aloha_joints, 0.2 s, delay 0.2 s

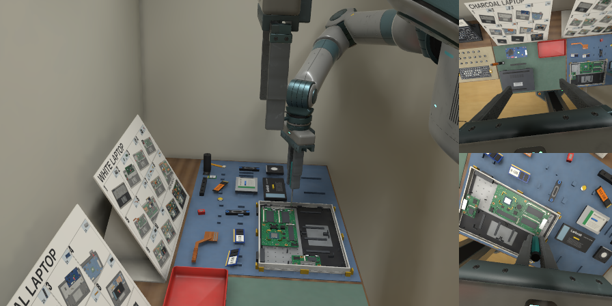R joints 65 75 -101 133 59 -70 -132, 357 -379 110, 0 0 -100, 28 -96 0, 19. L joints 117 43 -91 117 -64 96 -105, 486 193 513, 0 0 -100, 0 -100 0, 128. Torso joints 874. Base. Camera 550 908 736, -1 -92 -39, -100 -1 3
[2.050, 0.752, -1.592, 2.041, -1.118, 1.681, -1.829, 1.00, 1.133, 1.314, -1.767, 2.328, 1.034, -1.216, -2.299, 0.15, 0.874, 0.000, 0.000, 0.000]

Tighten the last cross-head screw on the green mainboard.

[2.050, 0.752, -1.592, 2.041, -1.119, 1.681, -1.829, 1.00, 1.141, 1.339, -1.797, 2.313, 1.031, -1.184, -2.657, 0.00, 0.874, 0.000, 0.000, 0.000]
